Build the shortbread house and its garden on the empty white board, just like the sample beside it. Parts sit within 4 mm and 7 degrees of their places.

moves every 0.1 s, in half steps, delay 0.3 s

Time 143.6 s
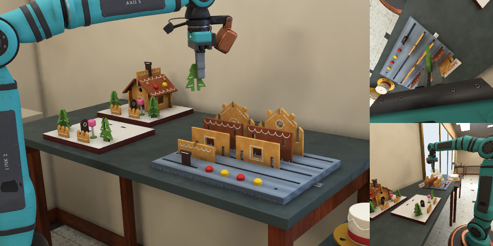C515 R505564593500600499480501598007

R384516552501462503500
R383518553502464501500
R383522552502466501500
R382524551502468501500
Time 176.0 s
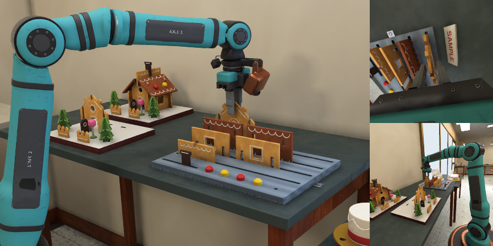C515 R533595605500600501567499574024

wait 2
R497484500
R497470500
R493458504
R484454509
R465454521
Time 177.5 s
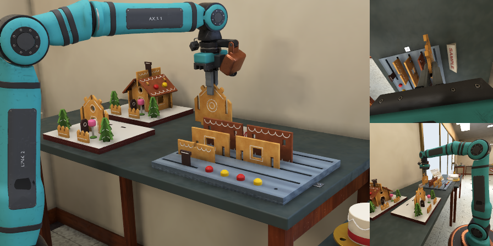C515 R515581616500600500567499575007

R391488567
R388492567
R390494565501498502500
R389496568
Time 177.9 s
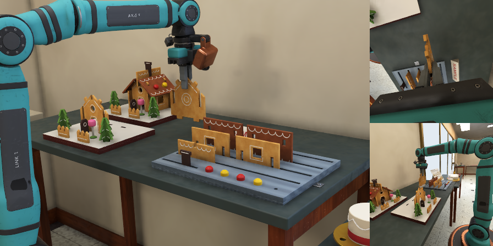C515 R496578628501600500566499575007

R391498566
R389502567
R390504566
R390508566
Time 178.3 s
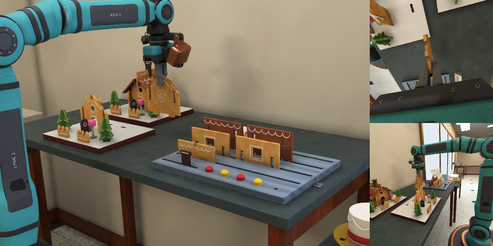C515 R475578641501600500566499575007

R392512565
R396516563
R405522558501498502500
R421528547
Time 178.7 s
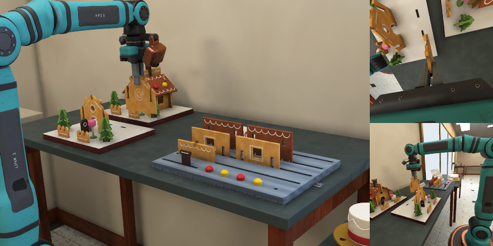C515 R453579655501600500566499576007

R441534535
R464534520
R482530510
R496518501
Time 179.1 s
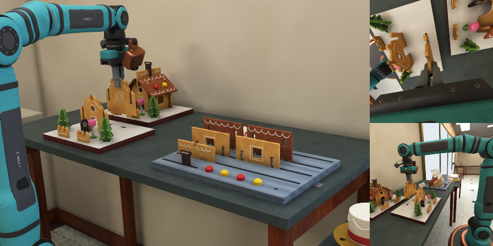C515 R438583664501600500565499576007

hold
hold
hold
hold
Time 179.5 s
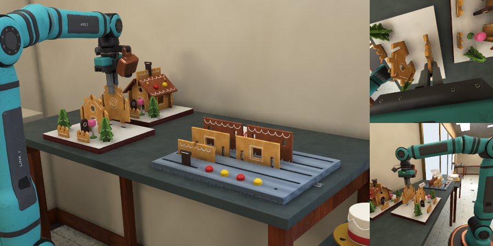C515 R433589667500600501565499576007

hold
hold
R502496496
hold
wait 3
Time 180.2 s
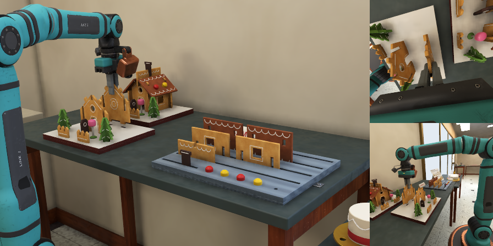C515 R434589667500600501565499576007

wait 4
R500498497
R499502496
R499506496
R499508496
R499510496
R500510497
R500508497
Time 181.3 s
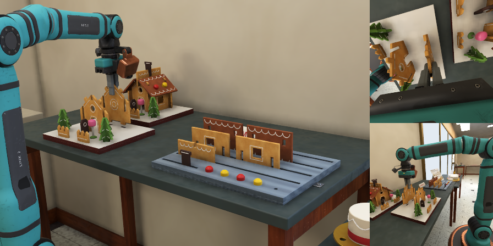C515 R434590667500600501565499576007

R500508497
R500496497
hold
hold
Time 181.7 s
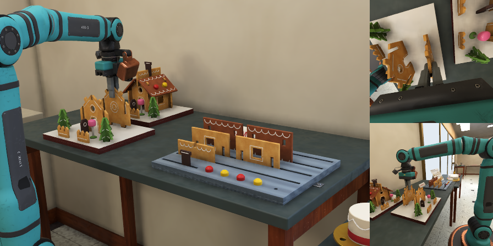C515 R434592667500600501565499576007

hold
hold
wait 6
R497494497
R497490497
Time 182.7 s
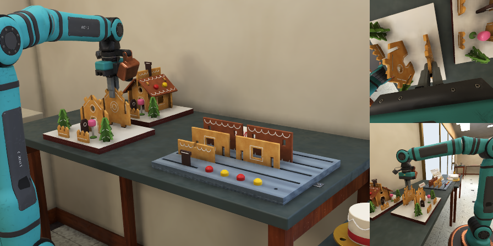C515 R434592667500600501565499576007

hold
R500494497
hold
hold
hold
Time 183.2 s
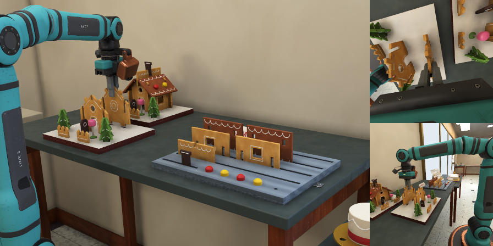C515 R434591667500600501565499576007

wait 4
R500498497498502501500
R500502497
R499506498
R499508498
R499508498
R500508497
R500508497
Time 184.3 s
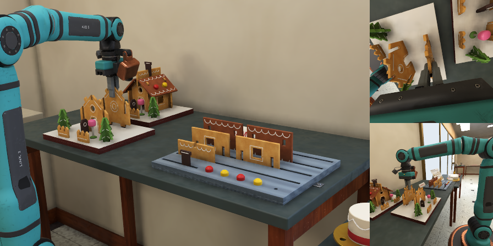C515 R434592667499600500565500576007

R499506496
R499504496
R500502497
hold
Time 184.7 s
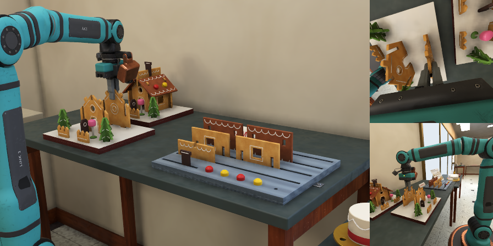C515 R434594667499600500565500576007

hold
R499500498
hold
hold
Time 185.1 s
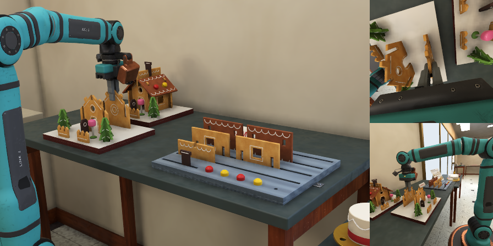C515 R434594666499600500565500576007

hold
hold
R500500497500500500515
hold
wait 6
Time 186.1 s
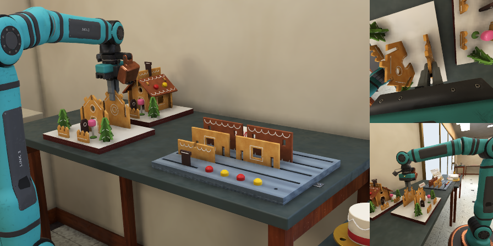C515 R434594667499600500565500576007

hold
hold
hold
hold
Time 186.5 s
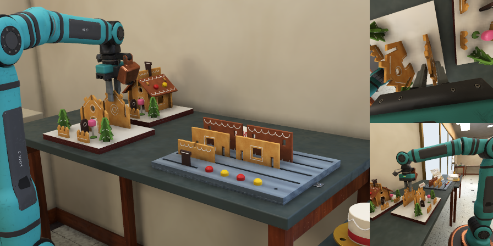C515 R434595666499600500565501576022

hold
hold
hold
hold
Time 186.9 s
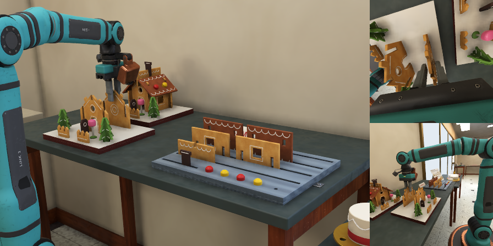C515 R434595666499600500565501576022

hold
hold
hold
R499496498
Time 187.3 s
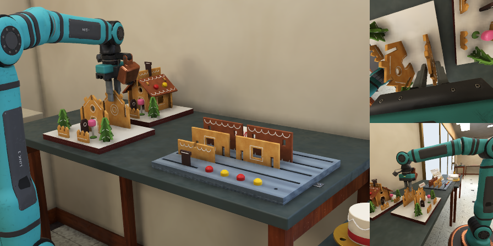C515 R434595666499600500565501576022

R499484498
R499468498
R500452497
R500446494
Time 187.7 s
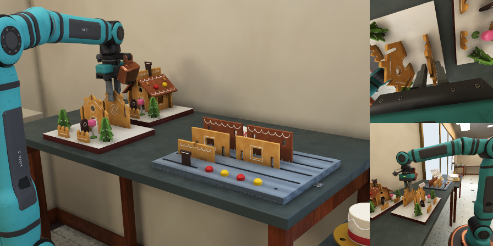C515 R434594667499600500565501576022

R505446490
R511450485
R526458469
R543466452500500500504
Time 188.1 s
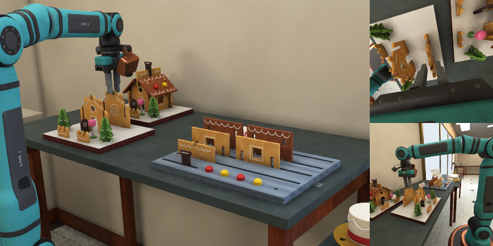C515 R434585666499600500565500576022

R562474431
R574480417
R583488410
R584492408
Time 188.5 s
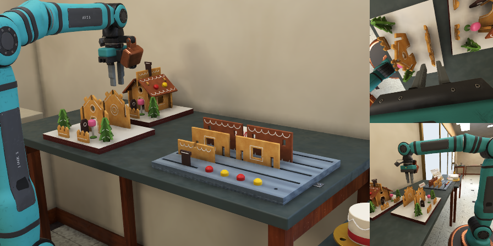C515 R440579661499600500566501576026

R586498407
R587502405499502498500
R587506405
R587506405
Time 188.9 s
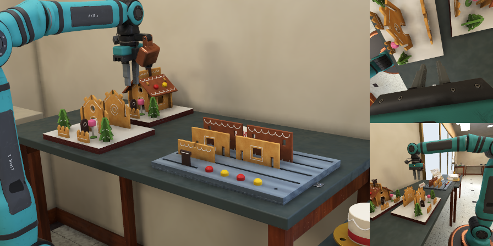C515 R454577645499600500565501576026

R585510406
R585512406
R585516406
R586516408499502499500
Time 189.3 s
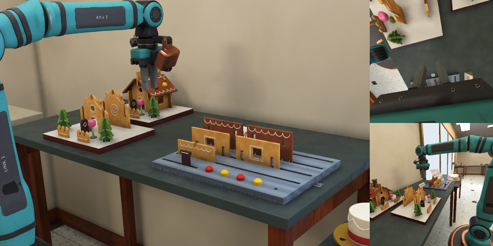C515 R470579628499600500566501575026

R587520408
R586522407
R584526408
R583528409
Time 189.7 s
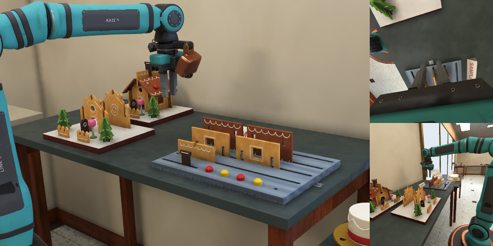C515 R486582611499600500567501575026

R579534415
R574538420
R562542434
R547544450
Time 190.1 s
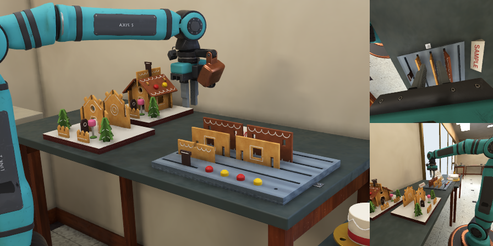C515 R504588593499600500567501574026

R527538470
R511532485
R500520497
hold
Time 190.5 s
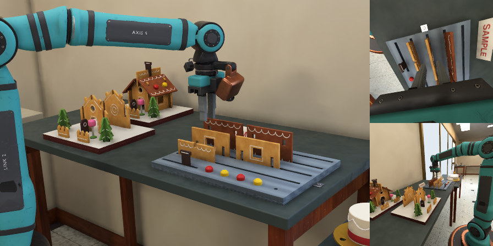C515 R513595583499600500567501574026

hold
hold
hold
hold
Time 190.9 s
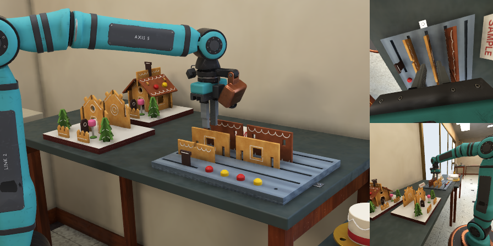C515 R513598582499600500567501574026

hold
R496498501
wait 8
R499508501501500499500
R499520501
R500532500
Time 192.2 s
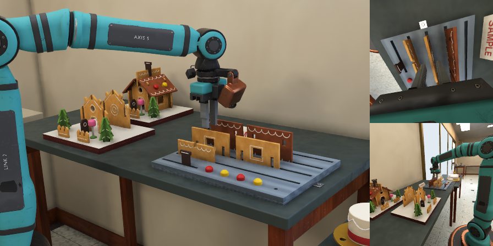C515 R513598582499600500567501574026

R500538500
R500532500
R497524500
R497512500
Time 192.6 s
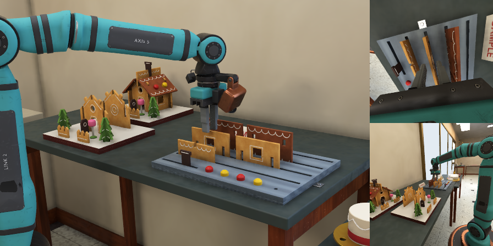C515 R513603583500600500567500574026

hold
hold
R497498500499500499482
hold
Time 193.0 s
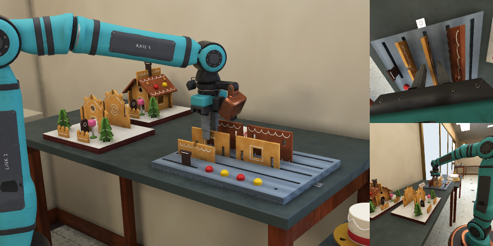C515 R513607583500600500567500574026

hold
hold
hold
hold
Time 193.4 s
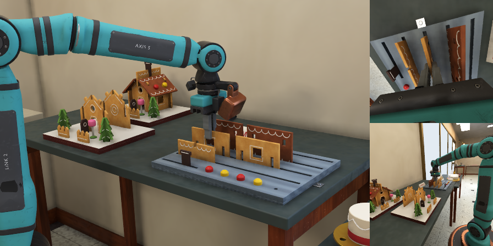C515 R513607583500600500567500574007

R499484499
R497470500
R496454501
R491448505
R479438516500496500500
R464430529500490500500
R445424546501480499500
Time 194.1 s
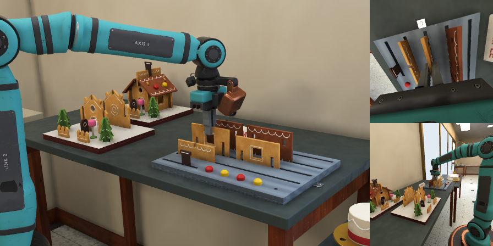C515 R513603583500600500567500574007

R430426560502472499500
R418432568501464502500
R414440572501460502500
R413446572501458502500
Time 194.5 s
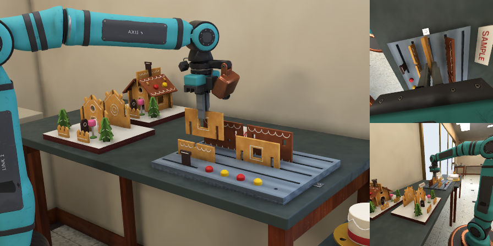C515 R508591587501600500562500578007

R416452571500456500500
R417458569500456500500
R420464567501456502500
R421468565502456501500
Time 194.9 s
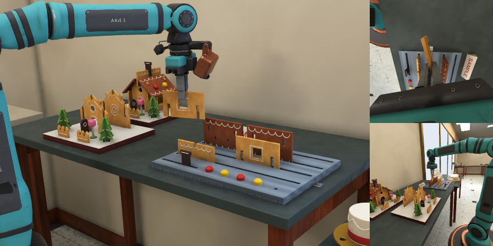C515 R493580600500600500542500591007

R424470564502456502500
R423472563502456500500
R425474562500456500500
R423476563500456502500
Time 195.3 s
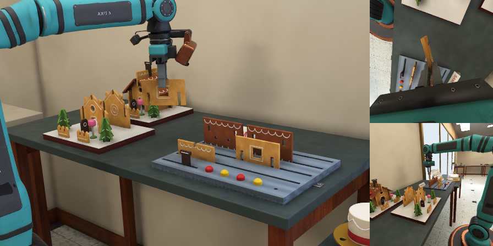C515 R478573613500600500515500599007

R424480566502456502500
R423482567502456502500
R422482566502456500500
R419484569500456500500
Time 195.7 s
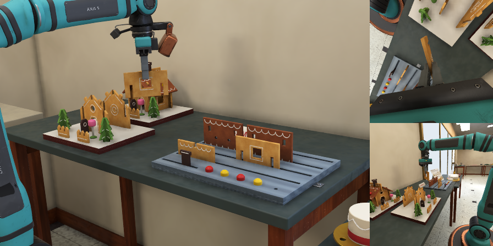C515 R465568624501600500487500599007

R415488572500456500500
R410492577501456503500
R408494578501458503500
R404498580502460501500
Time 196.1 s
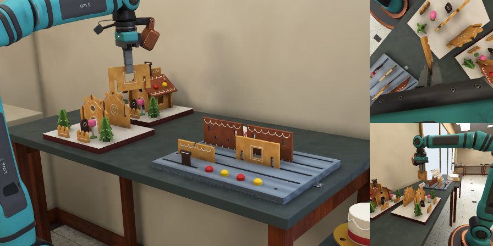C515 R450565637501600500460500592007

R403508581502462501500
R406520578502468501500
R416530572501474501500
R433544555501484501500
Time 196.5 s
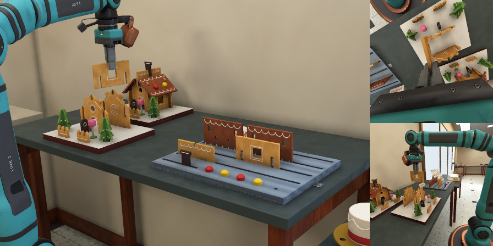C515 R434564651500600500437500578007

R455550536
R476548518
R490536506
R497520500
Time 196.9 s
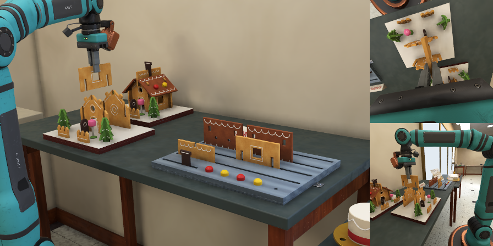C515 R417571665500600500424500565007

hold
R500500497
hold
hold
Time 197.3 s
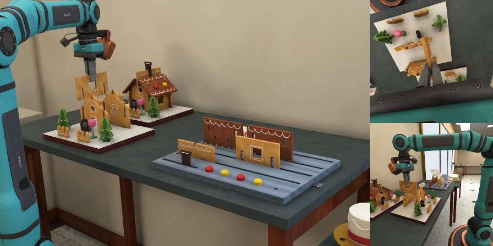C515 R415577667500600501424500565007

hold
hold
R502496496
hold
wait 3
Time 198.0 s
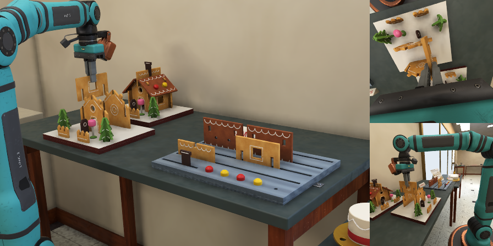C515 R416577667500600501424499565007

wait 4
R500500497498500501500
R500500497495500504500
R502502499494500505500
R502504499494500505500
R502508499494500505500
R502512499494500505500
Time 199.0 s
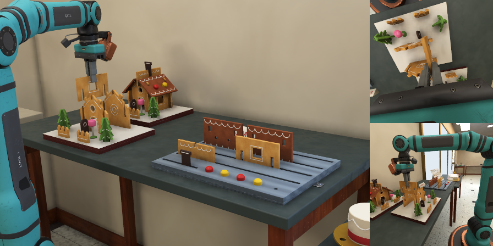C515 R416577667498600499424499565007

R502520499495500504500
R500526497
R499526496
R499520496
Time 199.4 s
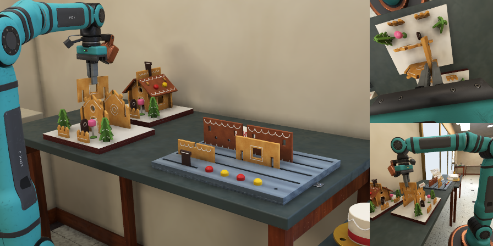C515 R416580667495600495424499565007

R499516498500500500500
R499512498
R499510498
R499508496
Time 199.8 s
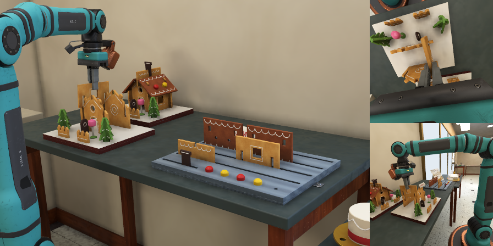C515 R416584667495600494424500565007

R499510496
R500510497
R500510497
R500510497
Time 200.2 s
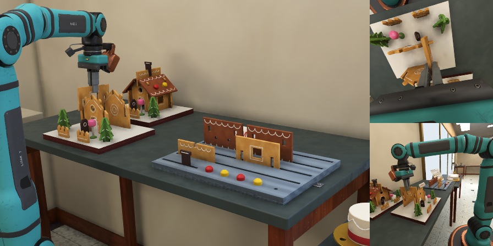C515 R416587667494600494424500565007

R500510497
R500510497
R500508497
R499508498
